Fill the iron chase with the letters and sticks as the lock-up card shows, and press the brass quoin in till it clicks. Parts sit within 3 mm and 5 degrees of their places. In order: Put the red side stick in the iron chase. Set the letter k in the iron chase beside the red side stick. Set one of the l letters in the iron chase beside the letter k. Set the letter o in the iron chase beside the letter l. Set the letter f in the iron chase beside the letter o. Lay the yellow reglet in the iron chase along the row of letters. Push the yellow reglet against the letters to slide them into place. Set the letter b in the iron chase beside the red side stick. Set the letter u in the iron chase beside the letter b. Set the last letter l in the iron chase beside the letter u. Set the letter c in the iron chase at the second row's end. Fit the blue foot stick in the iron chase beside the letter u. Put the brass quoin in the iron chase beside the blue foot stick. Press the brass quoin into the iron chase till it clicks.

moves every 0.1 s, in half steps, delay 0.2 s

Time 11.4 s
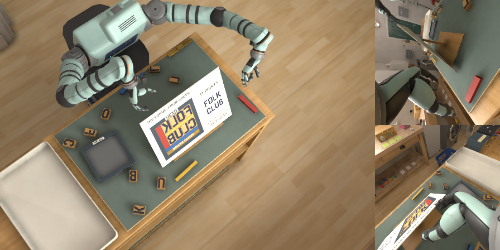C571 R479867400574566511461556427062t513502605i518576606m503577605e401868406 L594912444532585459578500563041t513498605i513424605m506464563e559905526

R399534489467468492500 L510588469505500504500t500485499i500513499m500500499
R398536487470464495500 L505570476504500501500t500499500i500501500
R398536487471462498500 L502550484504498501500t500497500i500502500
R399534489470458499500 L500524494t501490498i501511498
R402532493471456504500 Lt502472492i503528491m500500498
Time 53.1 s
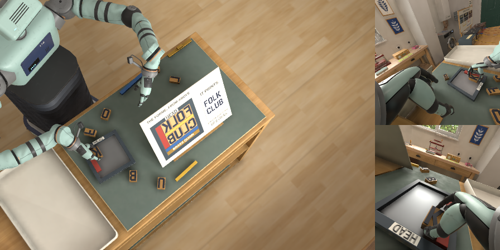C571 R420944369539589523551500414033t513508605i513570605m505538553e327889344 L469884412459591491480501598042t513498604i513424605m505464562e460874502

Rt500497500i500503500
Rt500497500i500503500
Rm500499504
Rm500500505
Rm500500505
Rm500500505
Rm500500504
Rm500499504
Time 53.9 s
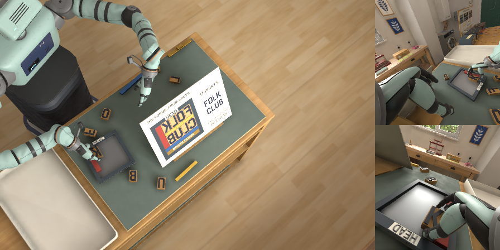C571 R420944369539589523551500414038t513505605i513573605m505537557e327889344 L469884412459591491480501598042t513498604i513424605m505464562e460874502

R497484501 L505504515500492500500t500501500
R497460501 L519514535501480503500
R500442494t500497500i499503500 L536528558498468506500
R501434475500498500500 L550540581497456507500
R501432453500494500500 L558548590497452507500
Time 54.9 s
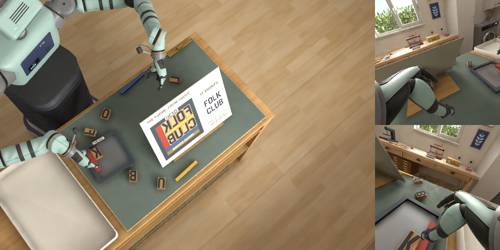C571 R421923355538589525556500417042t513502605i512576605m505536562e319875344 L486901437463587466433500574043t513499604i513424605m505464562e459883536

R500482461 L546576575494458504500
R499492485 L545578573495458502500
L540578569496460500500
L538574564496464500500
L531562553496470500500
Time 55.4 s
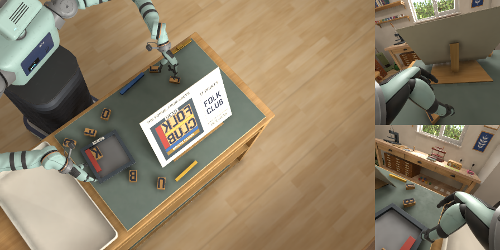C571 R421916340536589527560500420042t513502605i513576605m505536562e316872344 L501922458478583449408500540043t513499604i513424605m505464562e452888555

L523546541497476501500
L513530527498484499500
hold
L499500502500498500500
hold
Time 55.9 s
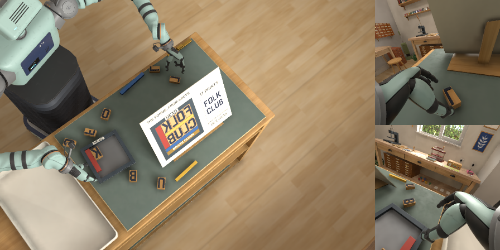C571 R421916341536589527560500420042t513502605i513576605m505536562e316872344 L509937471491581442401500515043t513499604i513424605m505464562e447893561

hold
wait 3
L496496499
hold
hold
hold
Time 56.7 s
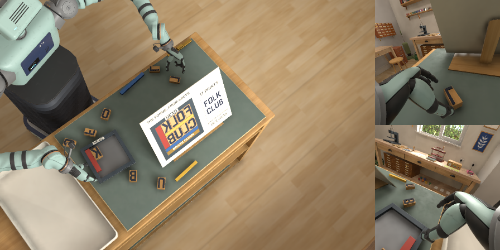C571 R421916341536589527560500420042t513502605i513576605m505536562e316872344 L509938471492581442401500514043t513499604i513424605m505464562e447893561

L496508483
L496520466500502500500
L497526469
L499526480500502500500
L498522489
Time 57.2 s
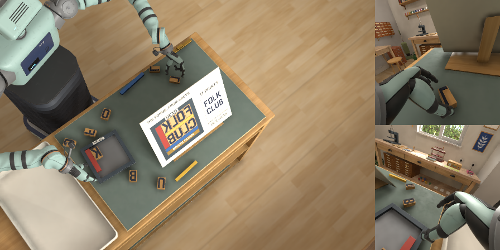C571 R421916341536589527560500420042t513502605i513576605m505536562e316872344 L509941466491581442401500515043t513499604i513424605m505464562e449896558

L497516497t500497500i500503500
L497510501501500498500t500495500i500505500
L497504501
Lt500495500i500505500
Li500505500
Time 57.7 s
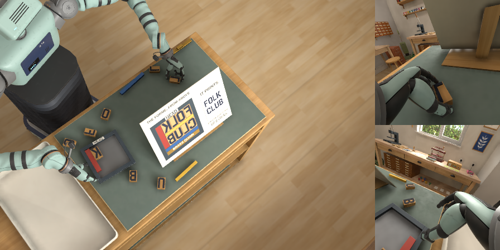C571 R421916341536589527560500420042t513502605i513576605m505536562e316872344 L509947464491581442401500516038t513496604i513427605m505464562e449901555

Lt500496500
Lt500496500
L499494502t500490500i501511499
L497474501t502470494i503530492m501500498
L494452498t504455484i506544481m501500497
L485444484500504500500t504459486i505539485
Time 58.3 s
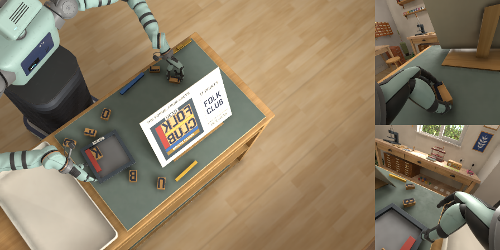C571 R421916341536589527560500420042t513502605i513576605m505536562e316872344 L509946464491581442401500516031t513491605i513432605m505464562e449901555

L470448467500510500500t503464489i505534488m500500497
L450462447500516500500t501472494i503528493m500500497
L433474428500520500500t500481497i504520497
L426480418499522502500t499486498i503514498m500500497
L426482418499522502500t499490499i503511499
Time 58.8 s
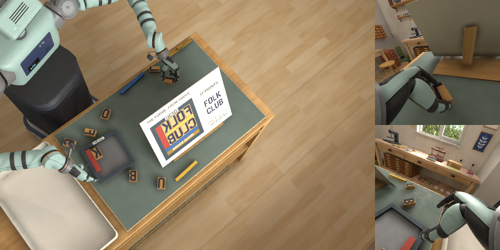C571 R421916341536589527560500420042t513502605i513576605m505536562e316872344 L500934454486581444403500524029t514490605i511433605m506464558e451896553

L424484418500524500500t499492499i501509499m500500497
L424486420500524500500t500494500i501507500
L424488420500524500500t500495500i500506500m500499499
L426490418498522499500t501494500m500499501
L426494418497522501500t501489499i501510499
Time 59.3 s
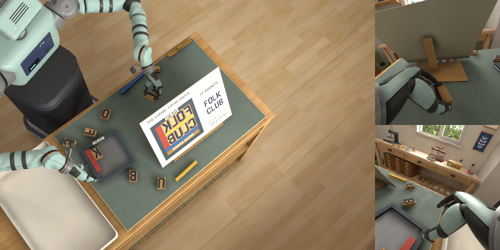C571 R421916341536589527560500420042t513502605i513576605m505536562e316872344 L479931431474581448411500545031t512492605i513432605m506464554e455900540

L426498420499524502500t502483498i502516497
L426500420500524500500t502478497i502521496m500500499
L426504418500522500500t502480497i502519496
L426508418498522499500t501484498i501515498m500500498
L426510420498522499500t501487498i501512498
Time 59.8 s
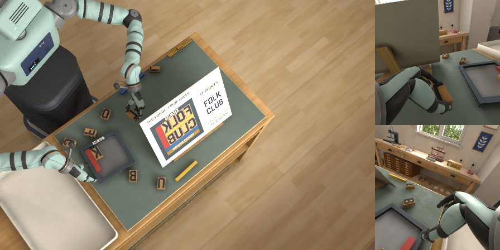C571 R421917340536589527560500420042t513502605i513576605m505536562e316872344 L459931408463581455423499564031t512491605i513433605m506463555e457905519

L426512420500522500500t501489499i500510499
L427512421500522500500t501490499i500509499
L432512427498520499500t501492499i500508499
L438514433498518499500t501492500
L452510447497514501500t501493500i501507500m500500501
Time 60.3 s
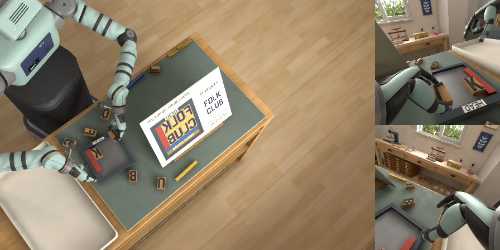C571 R421917340536589527560500420042t513502605i513576605m505536562e316872344 L438935385454581465438499579031t513491604i512433605m506463553e452908496

L466506466497510501500t501492500
L482502485t500489499i501509499
Lt500487499i501513498
Lt500487499m500500499
L501496503
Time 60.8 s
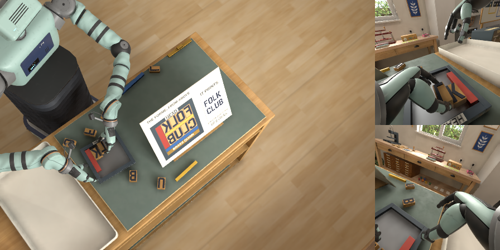C571 R421917340536589527560500420042t513502605i513576605m505536562e316872344 L428938374450581469447500585031t513491604i513433606m506463554e446908482

Lt501489499i501511499
Lt501490499i501509499
Lt501491499
Li501508499
hold
L499498504
L499504504501500498500t500489499i501510499
L501514503501500496500i501511499
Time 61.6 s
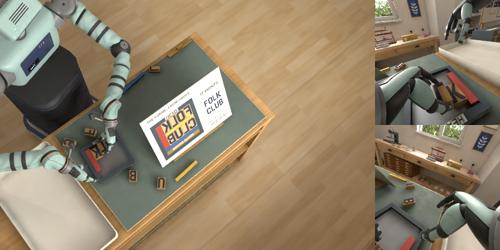C571 R421917340536589527560500420042t513502605i513576605m505536562e316872344 L428938374450581469447500584031t513491604i513433605m506463553e446909482

L503520503501500496500t500488499i501512499
L501522503i501511499
L496518500t501489500
L492508499t501490500i501510499
L494502500
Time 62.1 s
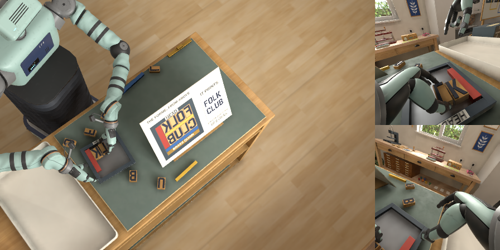C571 R421917340536589527560500420042t513502605i513576605m505536562e316872344 L429943374452582470447500584031t513491604i513433605m506463553e445910482

L497500503
Lt500495500i500505500
Lt499500500i500501500
Lt500501500i500499500
L499498502t500502500i500499500
Lt500502500i500498500
Lt500503500i500497500
Lt500503500i500497500
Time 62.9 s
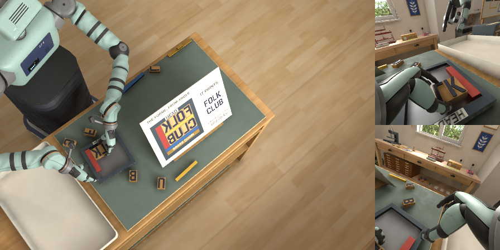C571 R421917340536589527560500420042t513502605i513576605m505536562e316872344 L428945374452582470447500585034t513493605i513431606m506463553e444911481

Lt500502500i500497500m500501502
Lt500500499m500500505
Lt500499500m500501506
Lm500501506
Lm500500505
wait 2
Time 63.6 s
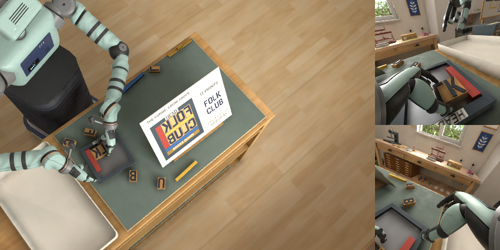C571 R421917340536589527560500420042t513502605i513576605m505536562e316872344 L428944374452582470447500584037t513495605i513427606m506464559e444911481

hold
L500496506
hold
hold
hold
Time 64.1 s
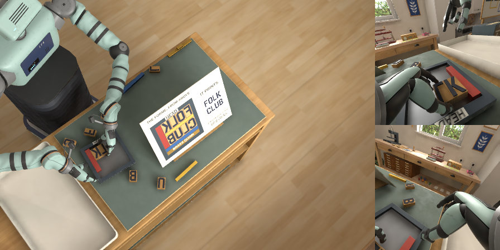C571 R421917340536589527560500420042t513502605i513576605m505536562e316872344 L428944374452582470446500584037t513495605i513427606m506463562e444911482

L499474504
L499452508500504500500t500504500i500496500
L504452529500518500500
L511466556500532500500
L515474578499544502500
L517480590501552503500
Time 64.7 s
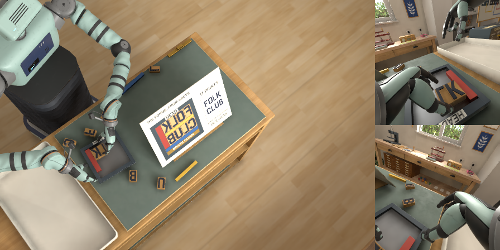C571 R421917340536589527560500420042t513502605i513576605m505536562e316872344 L428937377451582473452500587041t513497605i513424606m506463562e447908483

L516488592501556503500
L516500592500556504500
L514508587500552504500
L512514580501548503500
L509514566501540503500
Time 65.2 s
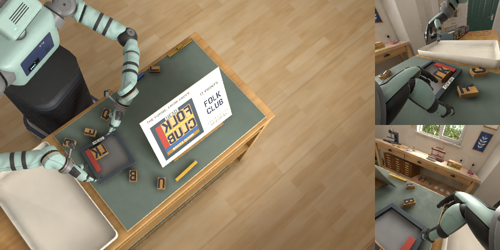C571 R421917340536589527560500420042t513502605i513576605m505536562e316872344 L432934400443582498496500600043t513499605i513423606m506463562e453907498

L507512548501530503500
L505506527500516500500
hold
hold
hold
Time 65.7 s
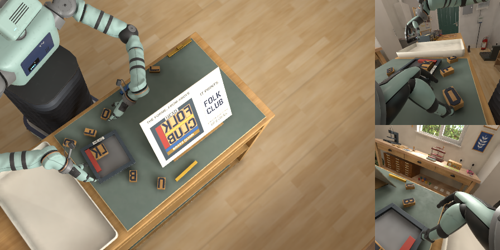C571 R421917340536589527560500420042t513502605i513576605m505536562e316872344 L435938416444581515527500596043t513499605i513423606m506463562e454909502

hold
L483508506502502501500
L469520509
L470526510500502500500
L477526509
L487522506
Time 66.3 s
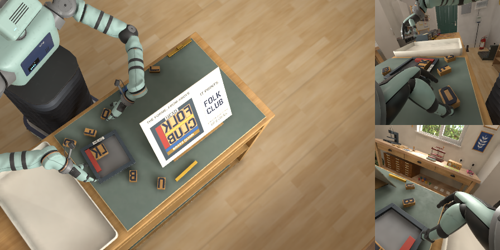C571 R421917340536589527560500420042t513502605i513576605m505536562e316872344 L432940417444581517528499596043t513499605i513423606m506463562e453911503

L495518502t500499500i500502500
L499510502t500493500i500507500
L499504502t500496500i500503500
Lt500479499i501520499m500500498
L499498504t500499500i500502500m499500500
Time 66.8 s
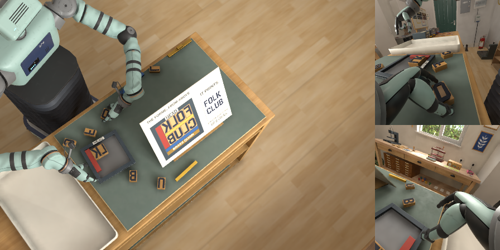C571 R421917340536589527560500420042t513502605i513576605m505536562e316872344 L428947417444581517529499596041t513497605i513425606m506463562e451915504

Lt500503500i500499500m500500501
Lt501483498i502518497m500501500
L499494502t503462489i504538487m500500497
L499474502t505450479i507548477m500500497
L500452500t505455483i504543481m500500497
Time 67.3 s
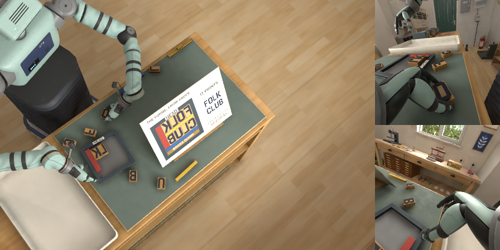C571 R421917340536589527560500420042t513502605i513576605m505536562e316872344 L428947417444581517529499596030t513491605i513433606m505464562e451915504

L503444486500490500500t505460486i500539484m500500497
L507446466499476502500t505468491i502534489
L509460442500460500500t504476495i502526494m500500497
L512476423500448500500t503484497i501518497
L514488413498442499500t501489499i503512499m500500498
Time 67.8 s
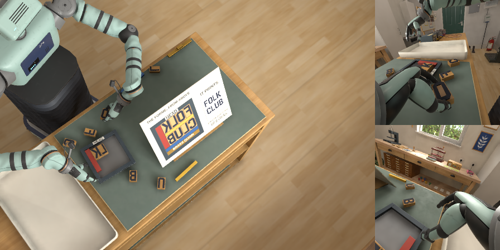C571 R421916340536589527560500420042t513502605i513576605m505536562e316872344 L430935411442581510516499599029t513489605i511433605m505463557e454909502

L514498413498440499500t499492499i501509499m500500498
L511508421498442499500t499493499i501507499
L511516427499448497500t499494500i501505500m500499499
L507516443499458497500t500495500i501505500m500499501
L505512459498468499500t500493500i501507500
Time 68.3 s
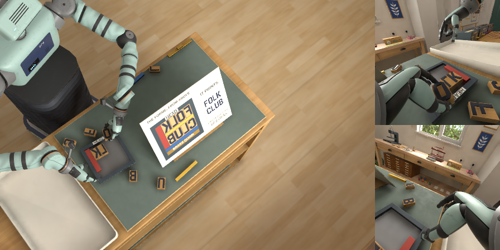C571 R421917340536589527560500420042t513502605i513576605m505536562e316872344 L434935387444581480464498593031t513491604i512432605m505463554e452906493

L503504480496482499500t501488499i501512499
L500500496t501481497i502518497
Lt501475496i502524495m500500499
Lt501478497i502521496
Lt501483498i501517497m500500498
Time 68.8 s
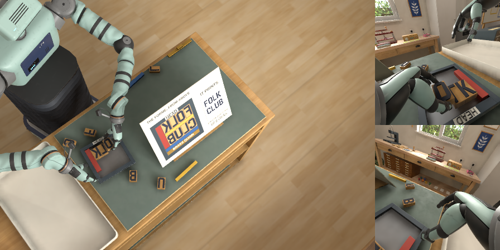C571 R421917340536589527560500420042t513502605i513576605m505536562e316872344 L435938378450581469447500585030t513490605i513433605m505462555e449906486

Lt501487498i501513498
Lt500490499i500510499
Lt500493499i500508499
L500498504t500493500i500506500
L500510504t500493500m500500501
L501522503500502500500t500491499i501508499
L499524502t501488499i502512499
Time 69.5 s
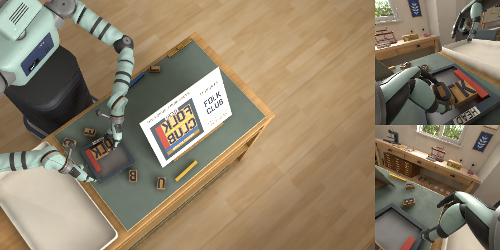C571 R421917340536589527560500420042t513502605i513576605m505536562e316872344 L435938378450581469447500585031t513491604i512432605m505462553e449906486

L497520503t501482498i502518497
L495512502t501481497i502519496
L494506500t501483498i502517497m500500499
Lt501485498i502514498
L499500502t501490499i501510499
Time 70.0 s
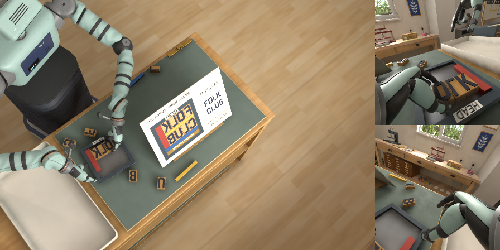C571 R421917340536589527560500420042t513502605i513576605m505536562e316872344 L435944378450581470448500585030t513491605i513433605m505462554e448910486

Lt500497500i500503500
Lt500501500i499500500m500500501
L497496503i500499500
Lt500501500i500498500
Lt500502500i500498500
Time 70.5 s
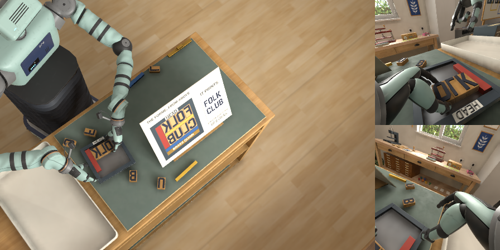C571 R421917340536589527560500420042t513502605i513576605m505536562e316872344 L434945378450581469448500585032t513492605i513432605m505462553e447910486

Lt500504500i500496500
hold
Lt500501500i500497500m500501503
Lm500501505
hold
Lm500500504
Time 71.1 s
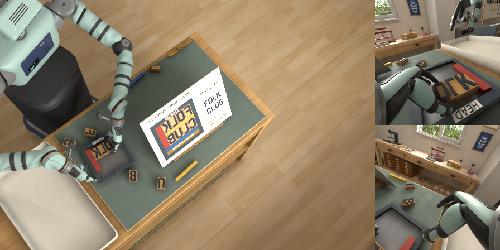C571 R421917340536589527560500420042t513502605i513576605m505536562e316872344 L434945378450581470448500585038t513496605i513427605m505463555e447910486

Lm500500503
Lm500500503
hold
L499492502
L499472504
L499454504501502498500t500503500i500496500
L493460506502516494500
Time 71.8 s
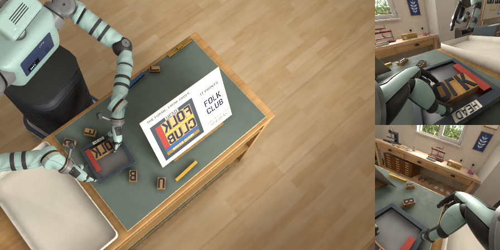C571 R421917340536589527560500420042t513502605i513576605m505536562e316872344 L434944378450581470448500585038t513495605i513427605m505464562e447910486

L488476508506532489500
L484484509508544484500
L481488512507550481500
L480488514503552480500
L478488513502554479500
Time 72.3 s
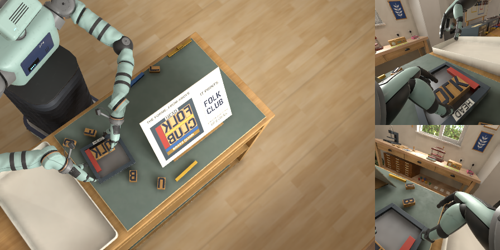C571 R421917340536589527560500420042t513502605i513576605m505536562e316872344 L432937379451586484468500595042t513498605i513423605m505464562e448903483

L477490515502554479500
L477492515499554480500
L479492516495554479500
L478492517494552481500
L478494517492552482500
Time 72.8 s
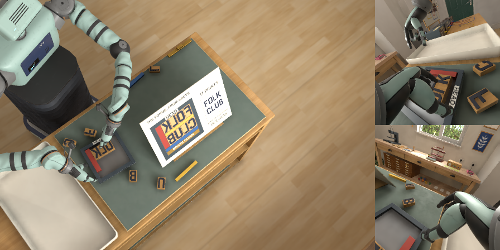C571 R421917340536589527560500420042t513502605i513576605m505536562e316872344 L427935383467594506518500598042t513498605i513423605m505464562e445900476

L478496517490554481500
L478496519489554483500
L476496519487552484500
L478498519486552486500
L480500520485552488500
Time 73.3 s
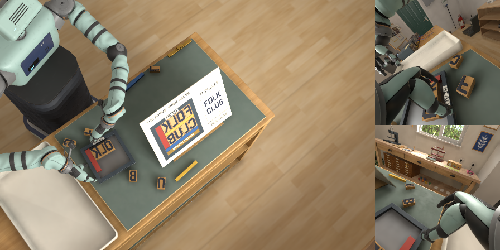C571 R421917340536589527560500420042t513502605i513576605m505536562e316872344 L422935387489599509565500576042t513498605i513423605m505464562e443900472

L480502520483552489500
L480504520482552491500
L481504521481552493500
L483502521481552495500
L483504521482550497500
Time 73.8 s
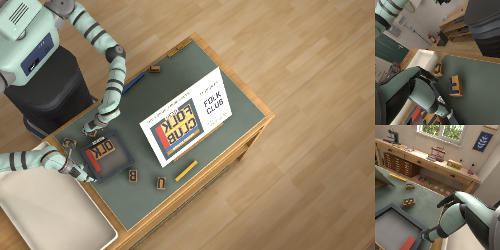C571 R421917340536589527560500420042t513502605i513576605m505536562e316872344 L416936392502600494594500535042t513498605i513423605m505464562e441903471

L485504518483546500500
L488502515487536501500
L491502512491526501500
L495500507496514500500
hold
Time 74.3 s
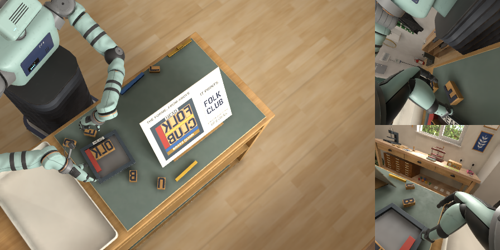C571 R421917340536589527560500420042t513502605i513576605m505536562e316872344 L412937395498597477600500492042t513498605i513423605m505464562e440906472

hold
hold
hold
L497506503498506499500
L496518500498510499500
L498524499500510500500
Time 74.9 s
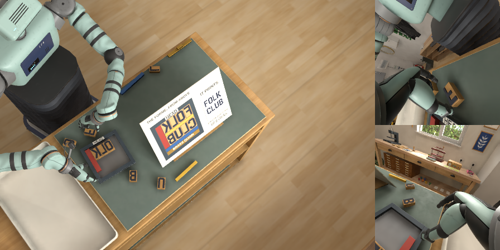C571 R421917340536589527560500420042t513502605i513576605m505536562e316872344 L412938396496597475599500485042t513498605i513423605m505464562e439907472

L497526501500508500500
L497522501
L499518504t500498500i500502500
L499510504t500495500i500508500
L499504504i500505500
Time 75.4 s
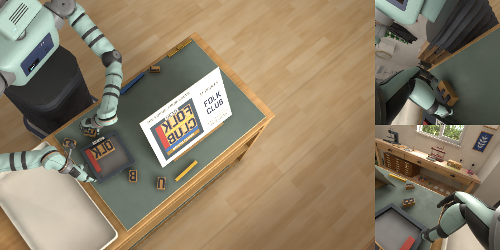C571 R421917340536589527560500420042t513502605i513576605m505536562e316872344 L411945395494597475598500478042t513498605i513423605m505464562e436909470

Lt500496500i500504500
Lt500497500i500504500
Lt500497500
Lt500497500
L499492502t500501500i500501500
L499472502t501481498i502520497m500500499
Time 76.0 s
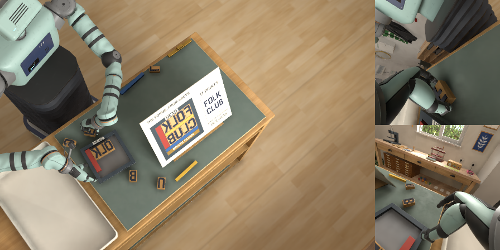C571 R421917340536589527560500420042t513502605i513576605m505536562e316872344 L411947395494597475598500478033t513492605i513431605m505464562e436910470

L499452502t503462490i504537488m500500497
L504450501500490500500t505452482i506544480
L509454499500476500500t504459487i502538485m500500497
L516470498499460502500t507466490i496533488m500500497
L521484495500448500500t508473494i499527493
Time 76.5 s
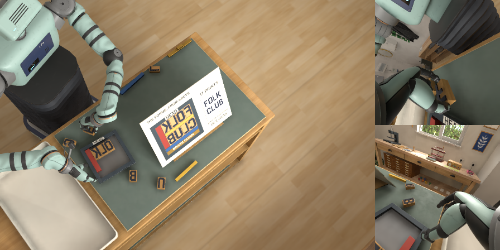C571 R421917340536589527560500420042t513502605i513576605m505536562e316872344 L412938395496597475599499484028t509489604i519434606m505463559e438907470

L522490493500444500500t507480497i500519496m500500497
L523490491497444501500t503485498i500514498
L523492491497444501500t501489499i500510499m500500498
L522492493500444500500t499492499i500507499m500500498
L522492493500444500500t499494499i501506499m500499498
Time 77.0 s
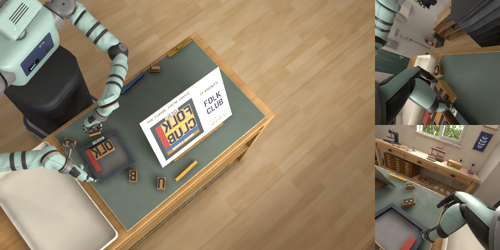C571 R421917340536589527560500420042t513502605i513576605m505536562e316872344 L418934392509597476594500533030t515491605i512433605m505463555e443908478

L523494491498444499500t498495500i501505500m500499500
L521494491498444499500m500500501
L523496491500444500500t499490499i501509499
L523498491500444500500t500485498i501514498
L523498490498444499500t501478497i502521496
